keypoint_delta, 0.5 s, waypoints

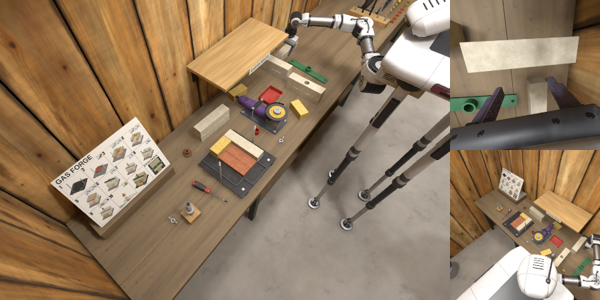R 356 1105 1444, -15 99 7, -85 -16 50, 80. Base. Camera 1252, -1 85 53, 100 1 0

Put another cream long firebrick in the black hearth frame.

R508527621528487468546521498 B500500500
